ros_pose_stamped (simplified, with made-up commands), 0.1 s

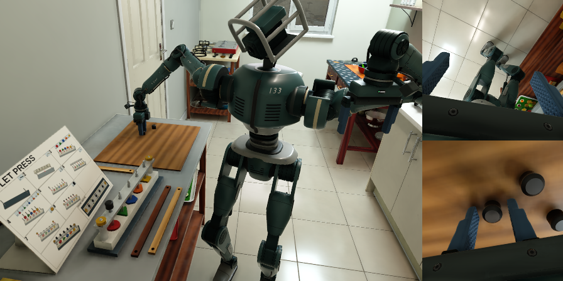R -15 -662 27, 1 0 -100, -96 -29 -1, 40. L 336 350 424, 0 0 -100, 50 -86 0, 110. Base. Camera 1129 290 740, -80 -38 -47, -44 90 3
right_pose: {position: {x: -0.0154, y: -0.6620, z: 0.0269}, orientation: {x: -0.804, y: 0.594, z: -0.003, w: 0.003}}
right_gripper: {position: 0.0397}
left_pose: {position: {x: 0.3358, y: 0.3505, z: 0.4241}, orientation: {x: 0.965, y: 0.261, z: -0.002, w: 0.001}}
left_gripper: {position: 0.1100}
base: {forward: 0.0000, left: 0.0000, turn_left: 0.000}

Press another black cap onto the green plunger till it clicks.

right_pose: {position: {x: -0.0152, y: -0.6611, z: 0.0262}, orientation: {x: -0.804, y: 0.594, z: -0.003, w: 0.003}}
left_pose: {position: {x: 0.3356, y: 0.3507, z: 0.4242}, orientation: {x: 0.965, y: 0.261, z: -0.002, w: 0.001}}
base: {forward: 0.0002, left: 0.0001, turn_left: 0.000}
